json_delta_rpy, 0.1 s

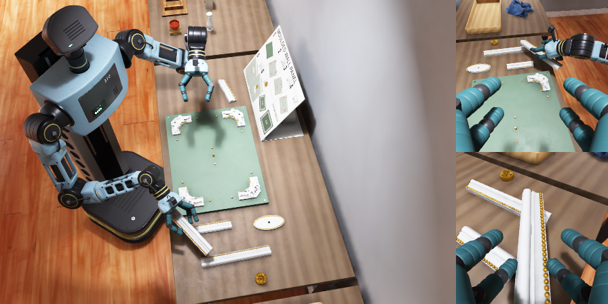R 589 -196 97, 80 -23 -55, -28 -96 0, 58, tips 19 -37 131, 19 37 131, -19 24 132, -19 -23 132. L 426 154 348, 43 -73 -53, -86 -50 0, 63, tips 19 40 131, 19 -39 131, -19 -39 131, -19 39 131. Base. Camera 986 -597 1486, -26 46 -85, 86 51 1

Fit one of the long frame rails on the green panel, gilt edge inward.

{"right": {"position": {"x": -6.6, "y": 10.6, "z": 0.0}, "rotation": {"roll": 0.0, "pitch": 0.0, "yaw": 4.0}, "grip": 0.53}}
